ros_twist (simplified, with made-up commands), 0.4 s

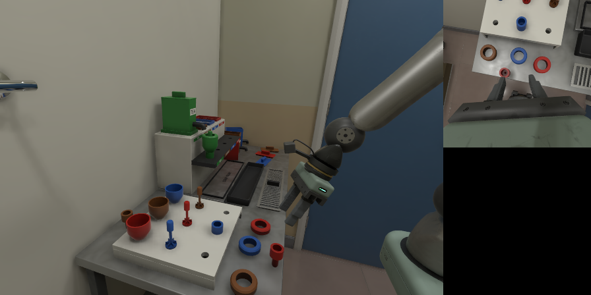R 410 67 125, 41 13 -90, 27 -96 -2, 50. Base. Camera 438 548 437, 28 -91 -31, -95 -31 3

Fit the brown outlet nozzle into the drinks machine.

twist: {linear: {x: 0.014, y: 0.097, z: -0.067}, angular: {x: 0.00, y: -0.18, z: 0.10}}
gripper: {position: 0.050}
cmd_vel: {linear: {x: 0.000, y: 0.000}, angular: {z: 0.000}}
